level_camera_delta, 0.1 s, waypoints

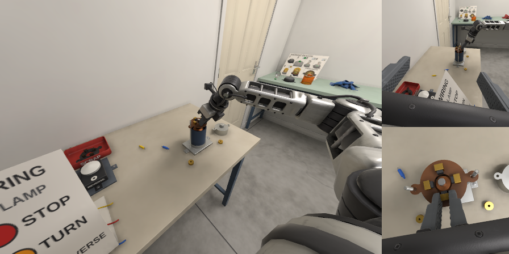R 55 317 476, -32 87 37, 76 0 65, 13. L -417 33 15, 54 18 82, 77 29 -57, 110. Base. Head -29 36. Camera 477, 0 59 81, 100 0 0

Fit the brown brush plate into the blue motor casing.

R501515500501499500487 L500500500 B500500500 E501498
